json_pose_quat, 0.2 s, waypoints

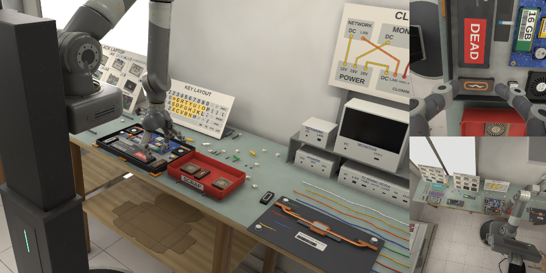R 370 -19 66, 0 1 -100, 100 -3 0, 54, tips 0 -40 176, 30 125 157, 0 37 178, -30 124 157. Base. Camera -566 -876 768, 74 50 -45, 59 -81 6
{"arm": {"position": [0.370, -0.019, 0.066], "rotation": [0.002, -0.719, -0.695, -0.002], "gripper": 0.054, "thumb": [0.000, -0.040, 0.176], "index": [0.030, 0.125, 0.157], "middle": [0.000, 0.037, 0.178], "ring": [-0.030, 0.124, 0.157]}, "base": [0.000, 0.000, 0.000]}

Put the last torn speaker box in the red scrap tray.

{"arm": {"position": [0.370, -0.033, 0.054], "rotation": [0.000, -0.720, -0.694, 0.000], "gripper": 0.053, "thumb": [0.000, -0.039, 0.176], "index": [0.030, 0.125, 0.156], "middle": [0.000, 0.037, 0.177], "ring": [-0.030, 0.125, 0.156]}}
